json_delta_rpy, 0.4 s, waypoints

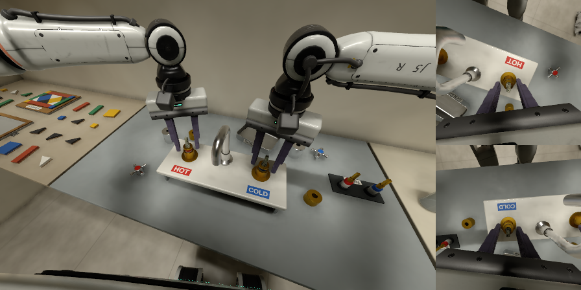R 395 -99 123, 0 0 -100, 43 91 0, 45. L 445 124 123, 0 1 -100, -27 96 1, 45. Base. Camera 150 7 443, 69 6 -73, 9 -100 0

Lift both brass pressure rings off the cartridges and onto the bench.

{"right": {"position": {"x": 0.0, "y": -0.2, "z": 0.1}, "rotation": {"roll": 0.0, "pitch": 0.0, "yaw": 0.1}, "grip": 0.15}, "left": {"position": {"x": 0.2, "y": -0.1, "z": 0.5}, "rotation": {"roll": 0.0, "pitch": 0.0, "yaw": 0.1}, "grip": 0.11}, "base": {"forward": 0.1, "left": 0.0, "turn_left": 0.0}}
